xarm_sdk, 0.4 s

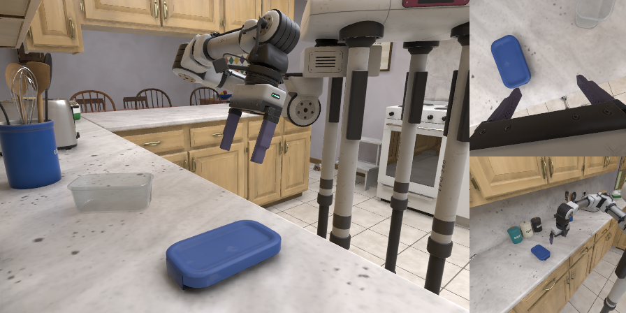R 372 436 134, 28 23 -93, 60 -80 -1, 110. Camera 299 982 266, 15 -96 -25, -99 -15 -1
arm.set_servo_cartesian([371.9, 436.1, 134.4, -179.2, -20.9, 36.9])
arm.set_gripper_position(850)

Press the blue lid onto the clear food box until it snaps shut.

arm.set_servo_cartesian([346.1, 520.2, 97.4, -180.4, -25.1, 44.7])
